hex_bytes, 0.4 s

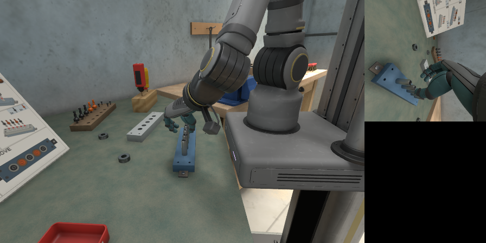R -7 203 428, 16 84 51, -94 -3 34, 29, tips 12 19 105, 20 60 106, 6 60 106. Base. Camera 1167, -2 39 92, 100 4 0

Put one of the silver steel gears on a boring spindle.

802804800800800800A55800800800800800800800800800A2E7F3806
